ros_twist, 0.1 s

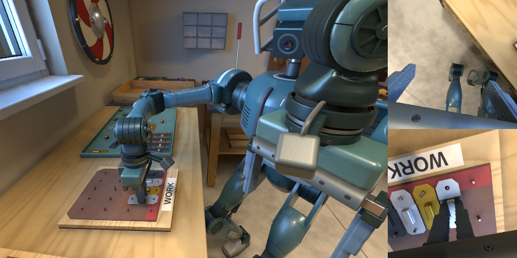R 499 -89 38, -1 1 -100, 60 80 0, 11. L 415 243 250, 0 0 -100, 0 -100 0, 110. Base. Camera 613 307 455, -52 -72 -46, -82 58 2

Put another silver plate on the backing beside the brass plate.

right_twist: {linear: {x: -0.001, y: 0.001, z: -0.013}, angular: {x: 0.00, y: 0.00, z: 0.00}}
right_gripper: {position: 0.000}
left_twist: {linear: {x: 0.000, y: 0.000, z: 0.000}, angular: {x: 0.00, y: 0.00, z: 0.00}}
left_gripper: {position: 0.110}
cmd_vel: {linear: {x: 0.000, y: 0.000}, angular: {z: 0.00}}
